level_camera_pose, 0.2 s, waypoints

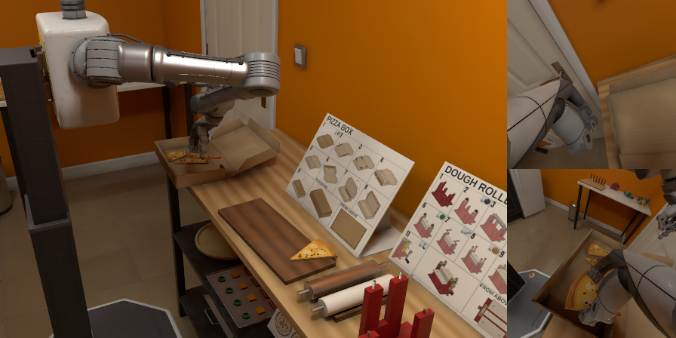R -199 711 1575, -16 96 -25, -43 16 89, 63, tips 12 8 134, 25 90 135, 7 84 135, -11 45 64. L -161 664 1913, 15 98 -11, -76 4 -65, 0, tips 22 -47 87, 18 -52 135, 7 -48 81, -11 -43 71. Base. Camera 810, 0 44 90, 100 0 0
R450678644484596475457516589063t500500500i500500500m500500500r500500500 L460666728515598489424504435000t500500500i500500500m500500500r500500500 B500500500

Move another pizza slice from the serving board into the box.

R442681653490599486461509591048t499506500i500497500m500498499 L460666728514598488425503434000i499501499m500501499
